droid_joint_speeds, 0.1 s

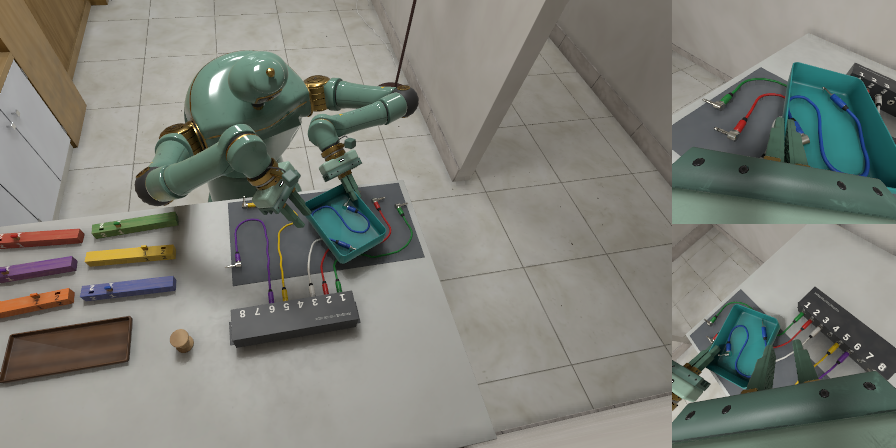R joints 148 27 -71 73 133 -111 53, 703 -110 233, 48 35 -81, 58 -81 -1, 25. L joints 140 34 -88 132 92 -120 136, 628 109 78, 87 2 -50, 2 -100 0, 3. Torso joints 12. Camera 1132 -347 970, -43 33 -84, 54 84 6

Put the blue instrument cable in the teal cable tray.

[0.00, 0.00, 0.00, 0.00, 0.00, 0.00, 0.00, 0.77, 0.00, 0.00, 0.00, 0.00, 0.00, 0.00, 0.00, 1.00, 0.000]
